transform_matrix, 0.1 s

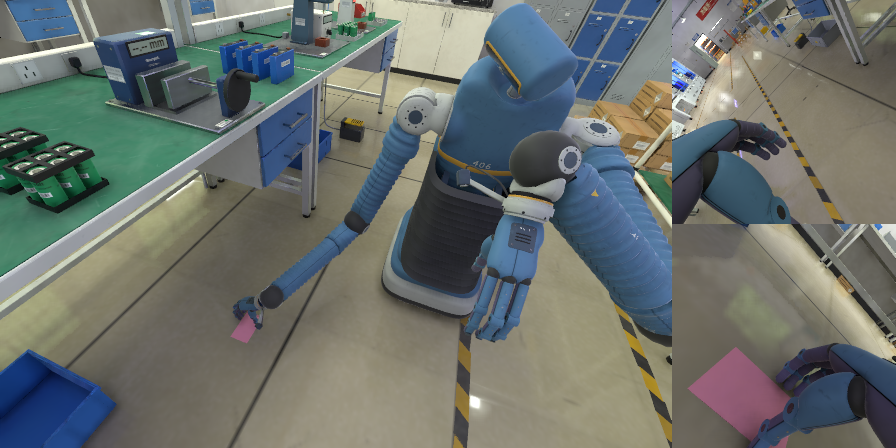R 620 -672 15, 0 -4 -100, 1 -100 4, 76, tips 15 -4 142, 23 87 142, 6 87 142, -11 88 137. L 777 -35 768, 0 0 -100, -100 0 0, 116, tips 15 27 139, 23 -111 142, 6 -111 142, -10 -112 137. Camera 1154 -184 1181, -72 -21 -67, -35 93 8
right matrix: 1.000 0.008 0.003 0.620 0.008 -0.999 -0.041 -0.672 0.003 0.041 -0.999 0.015; gripper: 0.076; thumb: 0.015 -0.004 0.142; index: 0.023 0.087 0.142; middle: 0.006 0.087 0.142; ring: -0.011 0.088 0.137
left matrix: 0.002 -1.000 0.001 0.777 -1.000 -0.002 0.003 -0.035 -0.003 -0.001 -1.000 0.768; gripper: 0.116; thumb: 0.015 0.027 0.139; index: 0.023 -0.111 0.142; middle: 0.006 -0.111 0.142; ring: -0.010 -0.112 0.137

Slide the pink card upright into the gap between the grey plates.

right matrix: 1.000 0.008 0.003 0.620 0.008 -0.999 -0.043 -0.675 0.003 0.043 -0.999 0.013; gripper: 0.077; index: 0.024 0.087 0.142
